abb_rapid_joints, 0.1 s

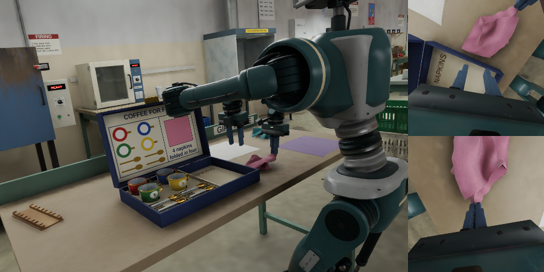R joints 84 44 -110 119 -106 66 -12, 363 -140 54, 1 10 -100, 100 -1 1, 2. L joints 80 27 -88 107 -100 84 -1, 409 41 135, 2 -9 -100, -99 -16 -1, 36. Torso joints 421. Base. Camera -371 860 449, 74 -63 -24, -66 -75 -10
T_ROB_R: MoveAbsJ [83.6,44.4,-109.8,118.8,-105.7,65.6,-11.9], vmax, fine, tool0;
T_ROB_R: g_MoveTo 1.9;
T_ROB_L: MoveAbsJ [79.9,26.9,-88.4,106.7,-99.7,84.3,-0.9], vmax, fine, tool0;
T_ROB_L: g_MoveTo 35.6;
Set_torso [420.9];
Set_base [0.0,0.0,0.0];

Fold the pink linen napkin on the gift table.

T_ROB_R: MoveAbsJ [83.7,44.4,-109.8,118.8,-105.6,65.7,-12.4], vmax, fine, tool0;
T_ROB_R: g_MoveTo 1.6;
Set_base [0.2,0.0,0.0];
